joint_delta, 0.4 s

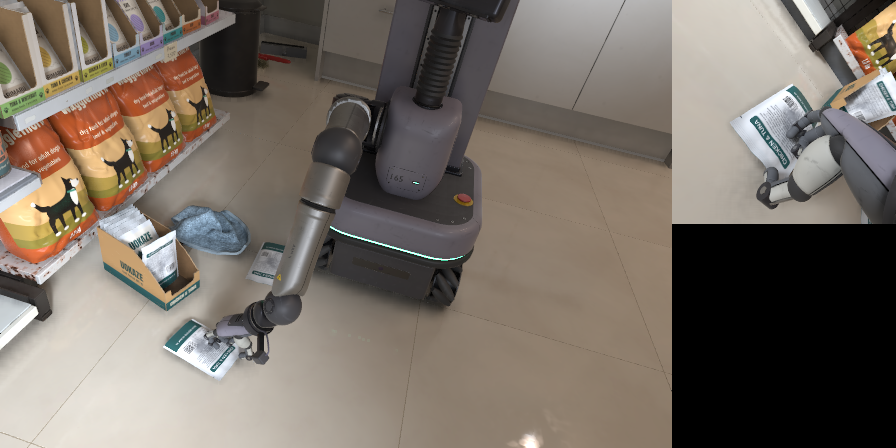R joints 106 -6 -6 79 -46 -42 136, 514 -252 12, 0 0 -100, -6 -100 0, 27, tips 13 12 91, 13 67 92, 6 36 62, -8 34 56. Torso joints 10. Camera 1085 -10 829, -80 -11 -59, -24 96 16

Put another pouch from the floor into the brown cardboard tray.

R523495505517505494496501t500499500i500500500m500500500r500501500
